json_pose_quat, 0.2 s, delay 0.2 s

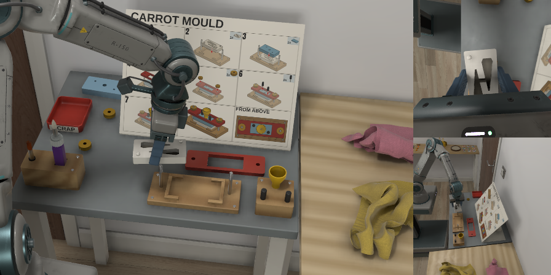R 414 -180 128, -6 20 -98, 97 23 -1, 56. Base. Camera -459 -434 982, 73 12 -67, 19 -98 3
{"arm": {"position": [0.414, -0.180, 0.128], "rotation": [0.086, -0.619, -0.779, -0.061], "gripper": 0.056}, "base": [0.000, 0.000, 0.000]}

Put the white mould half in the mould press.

{"arm": {"position": [0.419, -0.250, 0.096], "rotation": [0.079, -0.658, -0.746, -0.068], "gripper": 0.046}}
